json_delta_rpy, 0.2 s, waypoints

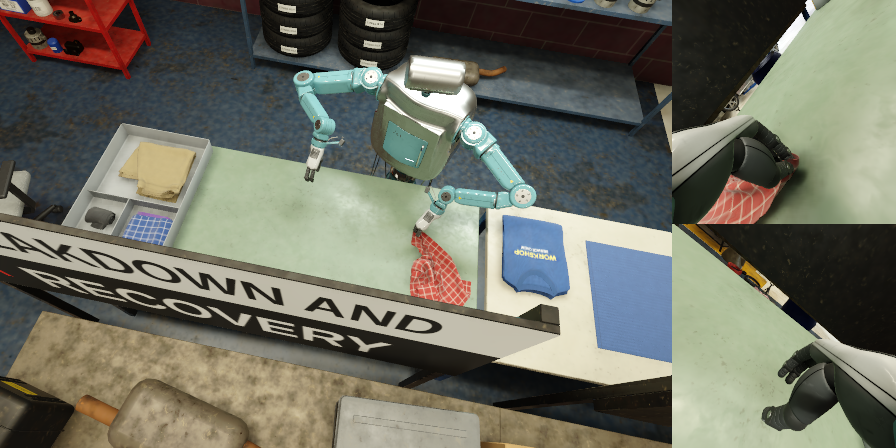R 478 -240 154, 5 1 -100, 99 16 5, 47, tips 15 16 124, 21 78 126, 4 78 125. L 368 258 34, 2 0 -100, -100 8 -2, 0, tips 14 -47 121, 21 -52 125, 4 -50 124. Base. Camera 1263 366 1585, -40 -24 -89, -59 81 5

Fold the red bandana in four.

{"right": {"position": {"x": 0.1, "y": -0.1, "z": -0.3}, "thumb": {"thumb_x": 0.1, "thumb_y": -0.3, "thumb_z": 0.0}, "index": {"index_x": -0.1, "index_y": -0.3, "index_z": 0.0}, "middle": {"middle_x": 0.0, "middle_y": 0.1, "middle_z": 0.0}}, "left": {"position": {"x": 12.9, "y": -23.7, "z": -1.0}, "rotation": {"roll": 0.0, "pitch": 0.0, "yaw": 1.5}, "thumb": {"thumb_x": 5.0, "thumb_y": -25.1, "thumb_z": -14.0}, "index": {"index_x": -2.2, "index_y": 21.3, "index_z": -11.5}, "middle": {"middle_x": 1.2, "middle_y": 8.5, "middle_z": -4.8}}, "base": {"forward": 0.0, "left": -0.2, "turn_left": 0.0}}
